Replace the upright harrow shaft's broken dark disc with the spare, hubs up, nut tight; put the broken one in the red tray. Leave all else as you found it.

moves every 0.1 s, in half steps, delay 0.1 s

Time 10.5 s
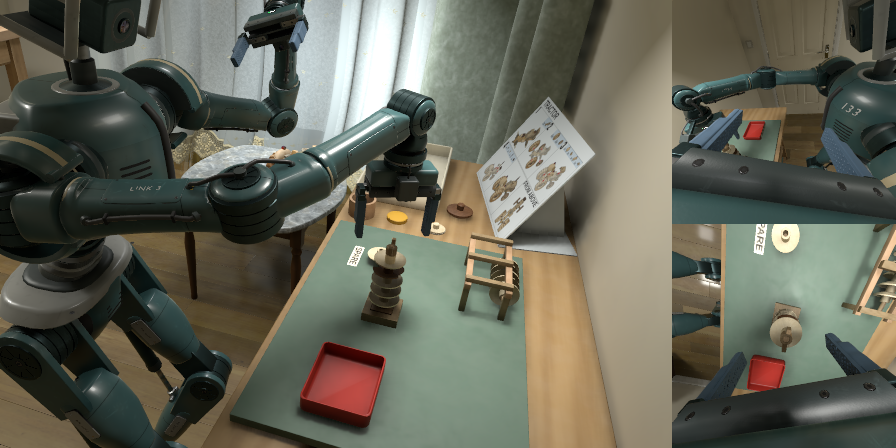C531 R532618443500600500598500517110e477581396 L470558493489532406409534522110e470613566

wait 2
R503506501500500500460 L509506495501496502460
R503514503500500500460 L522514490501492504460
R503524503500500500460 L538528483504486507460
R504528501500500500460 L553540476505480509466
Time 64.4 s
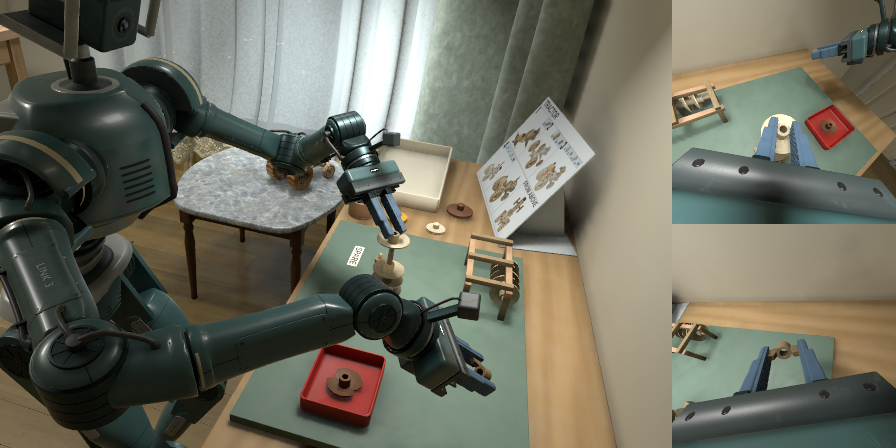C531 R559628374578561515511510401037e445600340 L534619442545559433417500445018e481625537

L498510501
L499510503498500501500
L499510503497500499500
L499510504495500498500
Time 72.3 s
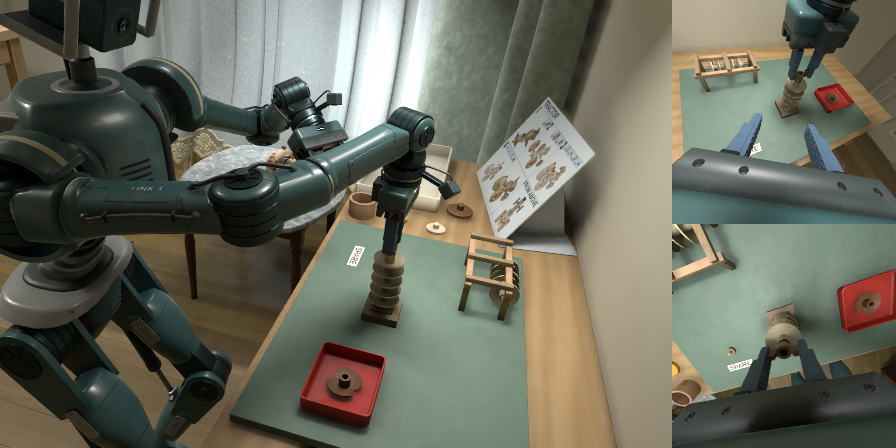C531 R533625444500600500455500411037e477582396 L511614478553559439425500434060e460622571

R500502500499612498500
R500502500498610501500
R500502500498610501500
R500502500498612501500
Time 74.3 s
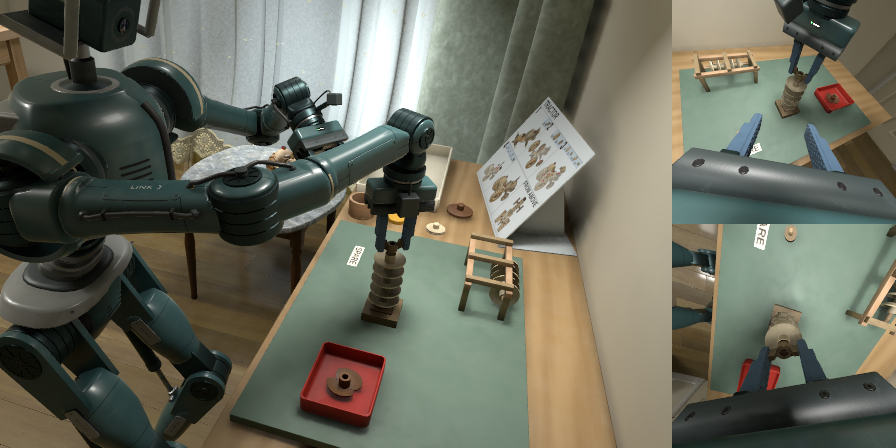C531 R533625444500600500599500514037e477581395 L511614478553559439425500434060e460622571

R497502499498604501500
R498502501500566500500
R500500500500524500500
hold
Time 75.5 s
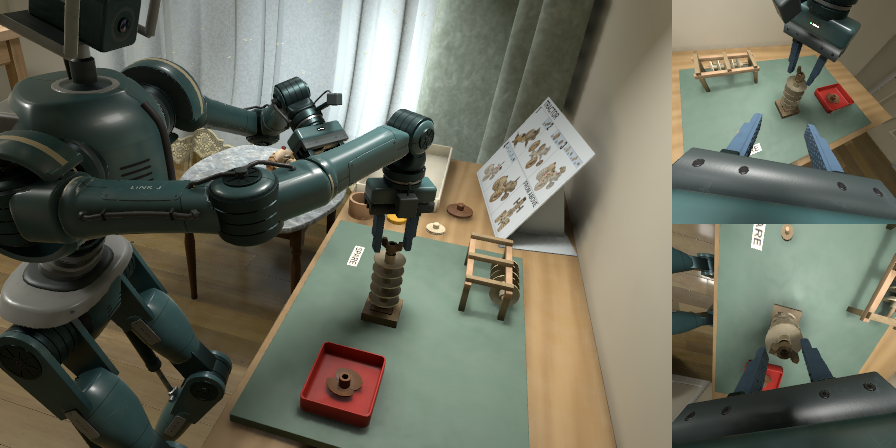C531 R533626443500600500592500540046e477581395 L511614478553559439425500434060e460622571

R501500502501388502500
R501500502500388500500
R500500500500388500500
R500500500501390502500
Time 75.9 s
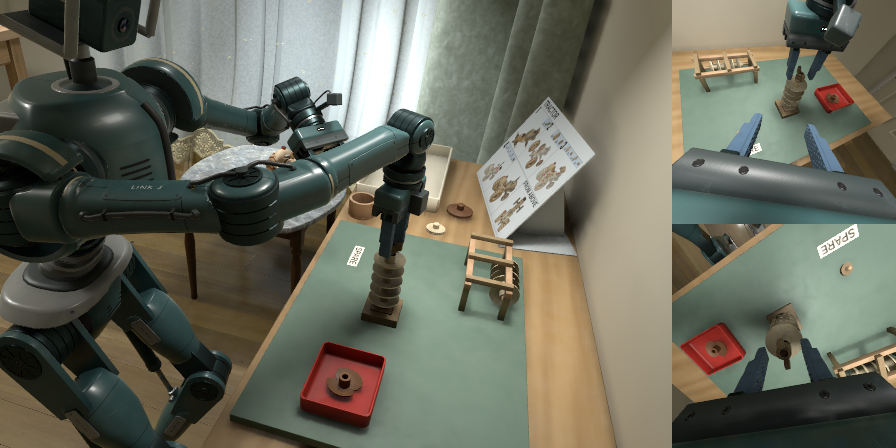C531 R533626444500600500543500590046e477581395 L511614478553559439425500434060e460622571

R500500500501390502500
R500500500501390502500
R500500500503388501500
R500502500503388501500
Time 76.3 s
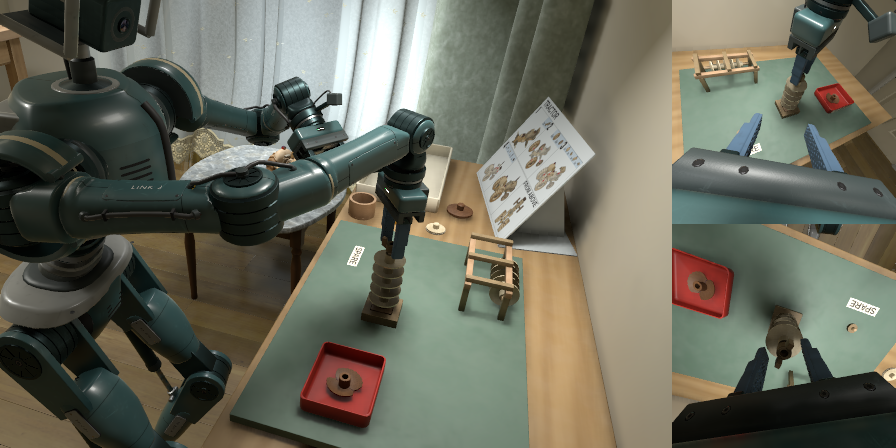C531 R533626444499600500463500593046e477582396 L511614478553559439425500434060e460622571

R500502500500390500500
R500500500500390500500
R500500500501388502500
R500500500501388502500
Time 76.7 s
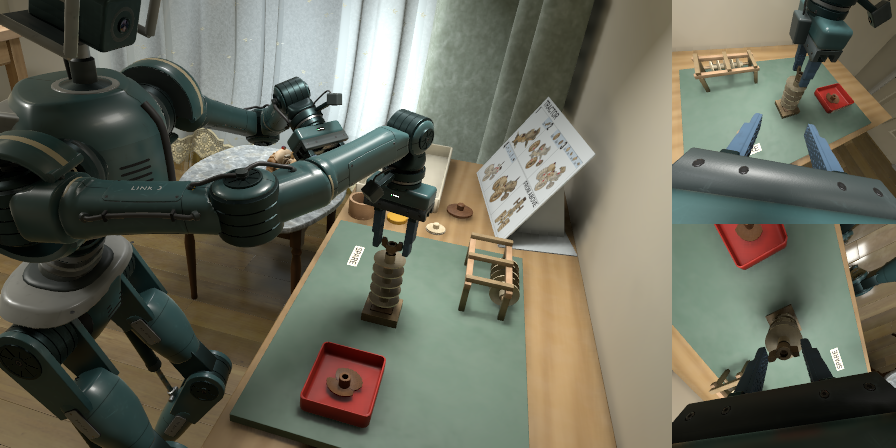C531 R533626444500600500407500537046e477582395 L511614478553559439425500434060e460622571

R500500500501390502500
R500500500501390502500
R500500500502398499500
R501500502502434499500
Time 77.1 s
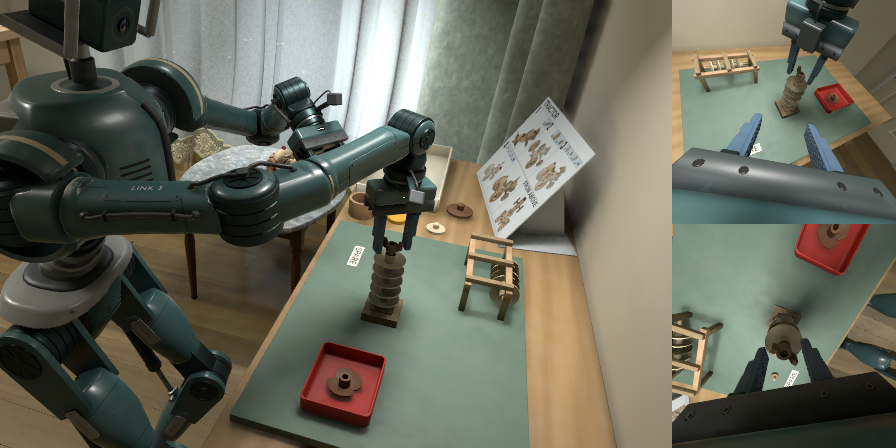C531 R533626444499600500409499458046e477582396 L511614478553559439425500434060e460622571

R500500500500474500500
hold
hold
hold
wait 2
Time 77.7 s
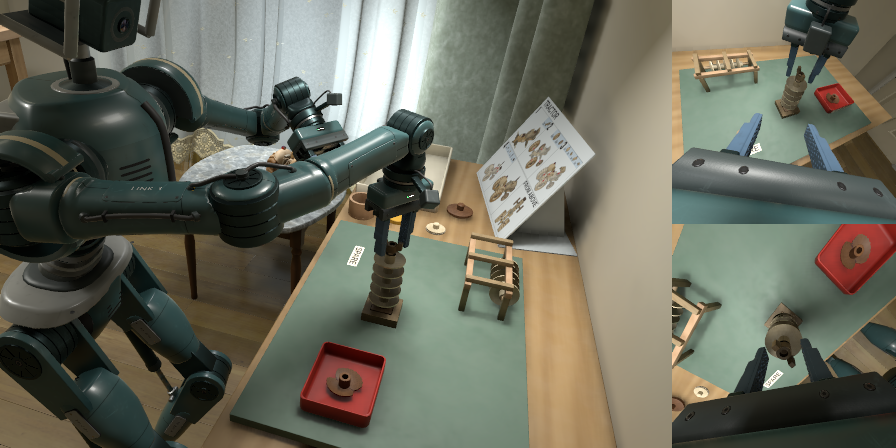C531 R533626444500600500419500441046e477582395 L511614478553559439425500434060e460622571

R501500497
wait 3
R500500500500500500460
R500500500500500500460
R500500500500500500460
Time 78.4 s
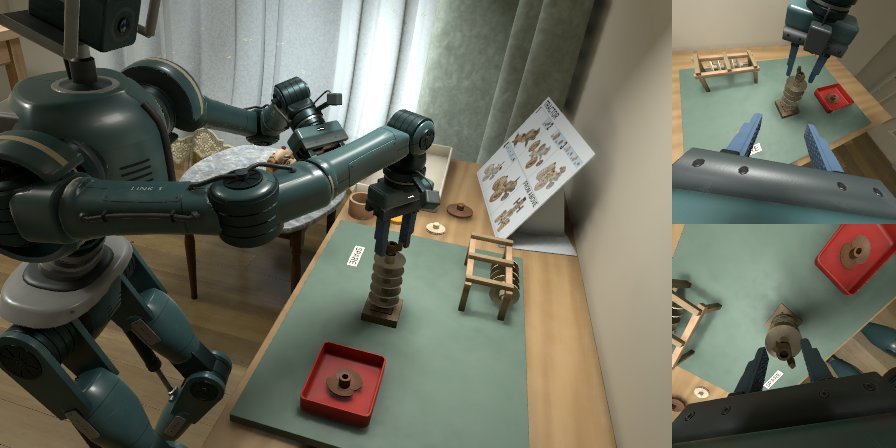C531 R533626443500600500419500441044e477582395 L511614478553559439425500434060e460622571

R500500500500500500465
hold
hold
hold
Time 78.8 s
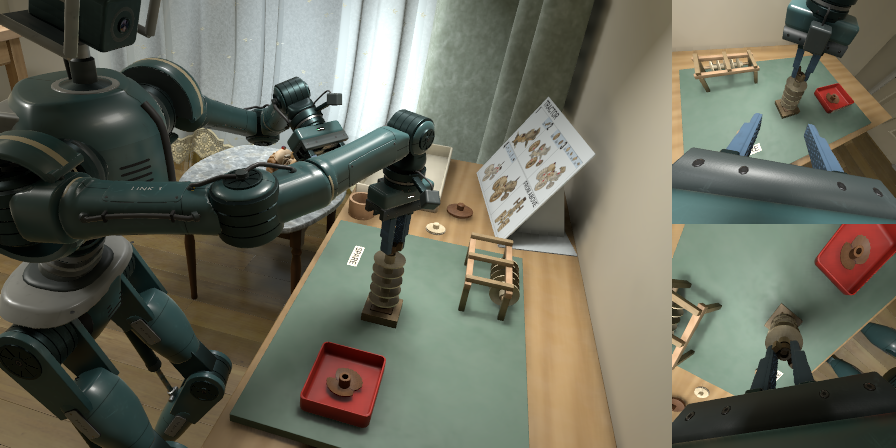C531 R533626443500600500419500441019e477582395 L511614478553559439425500434060e460622571

hold
R500500500500524500500
R500500500500564500500
R498500501500594500500
R498500501499602498500
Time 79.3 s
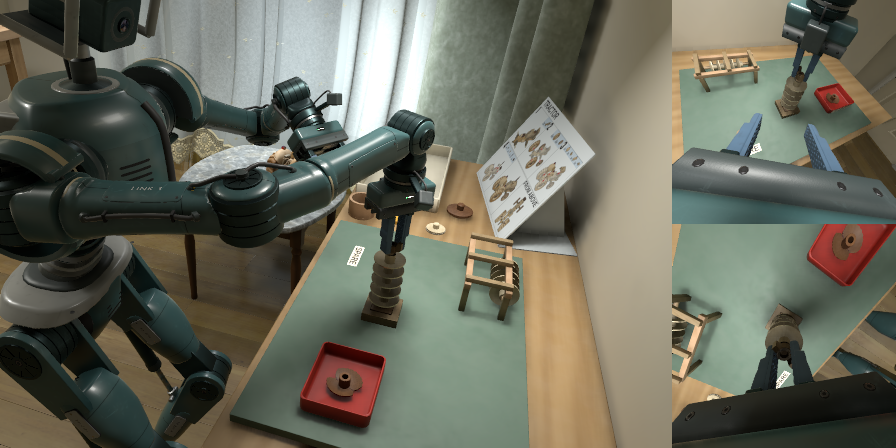C531 R533626443500600500409500460019e477582395 L511614478553559439425500434060e460622571

R500500500499604498500
R502500499500606500500
R502500499500604500500
R500500500497604499500
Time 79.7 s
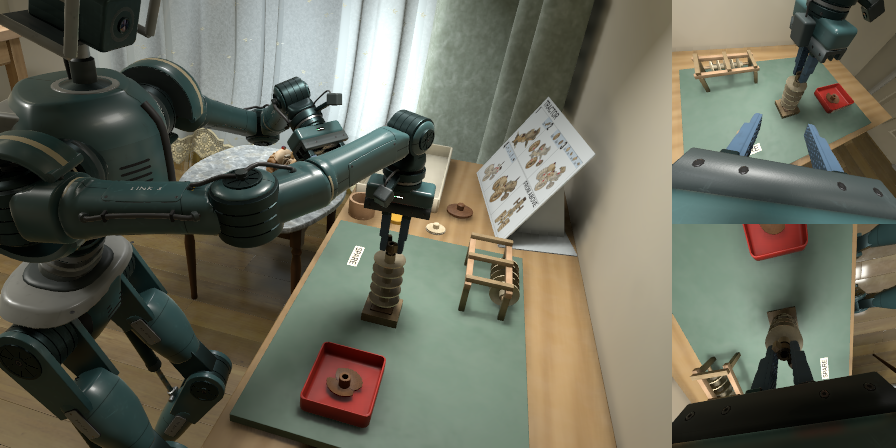C531 R533626444499600501406499534019e477582395 L511614478553559439425500434060e460622571

R500500500497604499500
R500500500497604499500
R501500497497606499500
R501500497497604499500
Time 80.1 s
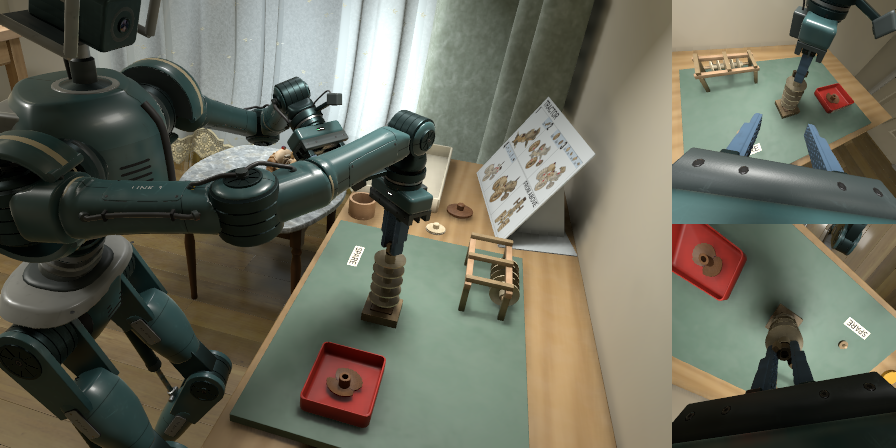C531 R533626444499600501456499590019e477582395 L511614478553559439425500434060e460622571

R501500497497606499500e500506500
R500500500497604499500
R500502500497604499500
R500502500497604499500
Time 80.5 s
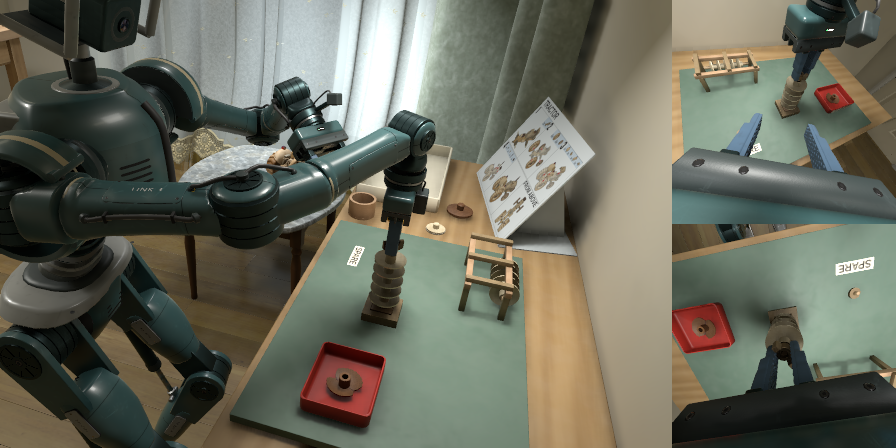C531 R533626444499600501531499595019e477583395 L511614478553559439425500434060e460622571

R499500498497606499500
R501500497497604499500
R501500497497606499500
R499500498497604499500
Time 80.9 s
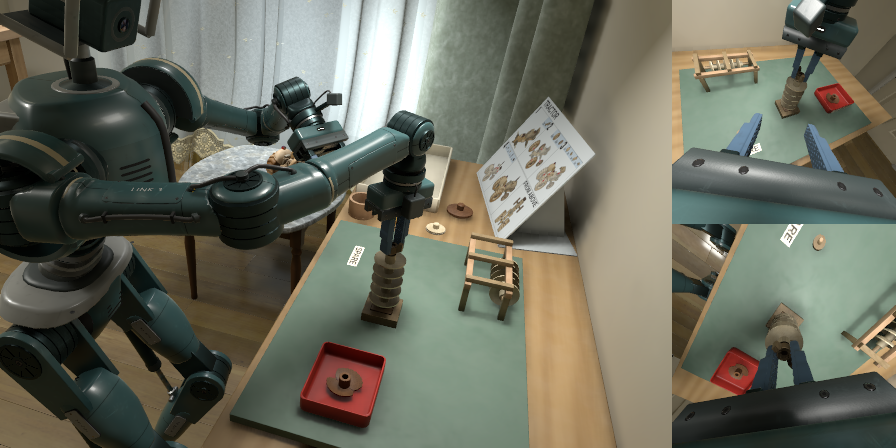C531 R533626444500600501589500547019e477582395 L511614478553559439425500434060e460622571

R500502500498604501500
R499500498498604501500
R500500500498584501500
R500500500497542499500
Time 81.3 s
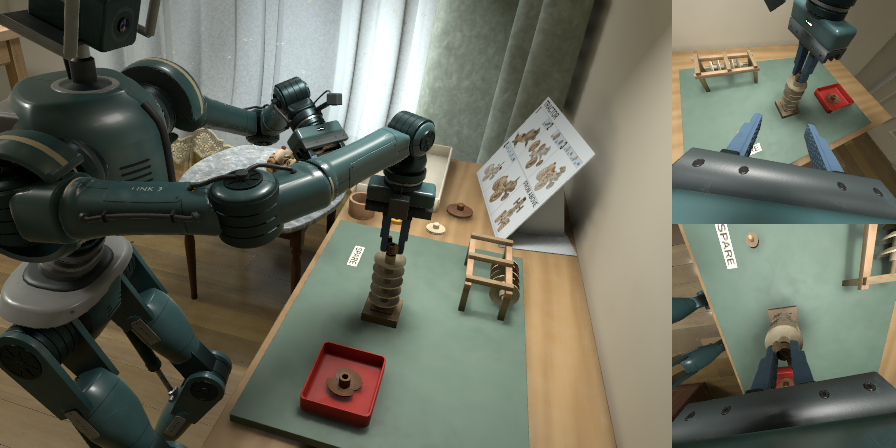C531 R533626444500600501596501472019e477582395 L511614478553559439425500434060e460622571

hold
R499500498500500500500
hold
hold
